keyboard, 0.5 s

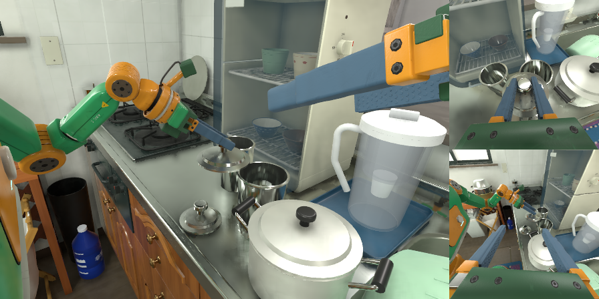R 85 54 215, -40 40 82, 92 10 39, 80. L 6 228 532, 76 58 30, 37 0 -93, 30. Camera 1265, 1 42 91, 100 -2 0

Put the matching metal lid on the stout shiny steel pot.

R> a1 L> d29 f2 s2 k2 j3 x30
